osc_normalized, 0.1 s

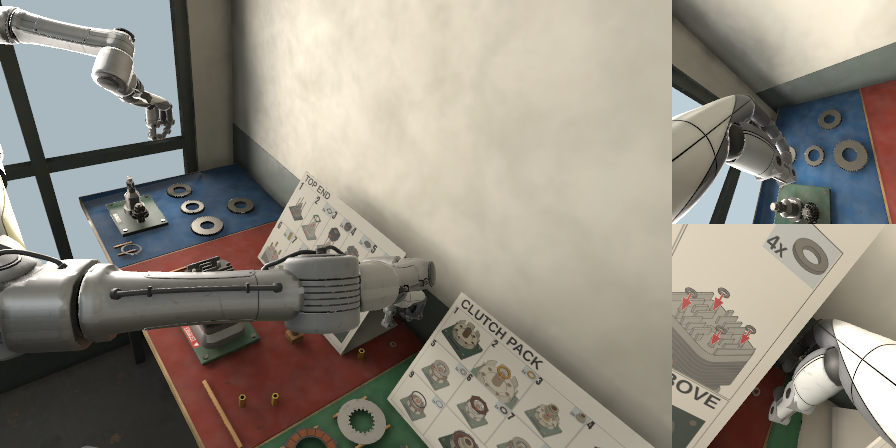R 804 -267 946, 0 -1 -100, 100 -1 0, 12, tips 16 30 122, 18 71 124, 7 47 80, -10 44 71. L 505 439 1169, 0 0 -100, -87 -50 0, 0, tips 19 -45 122, 20 -58 123, 7 -47 74, -11 -45 65. Base. Camera 155 -748 1757, 53 62 -58, 80 -59 11

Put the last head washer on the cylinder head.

[0.008, -0.001, -0.071, -0.003, 0.002, 0.013, 0.77, 0.000, 0.000, 0.000, 0.000, 0.000, 0.000, 0.000, 0.000, 0.000, 0.000, 0.000, 0.000, -0.002, -0.001, 0.001, 0.000, 0.000, 0.000, 1.00, 0.000, 0.000, 0.000, 0.000, 0.000, 0.000, 0.000, 0.000, 0.000, 0.000, 0.000, 0.000, 0.000, 0.000, 0.000]
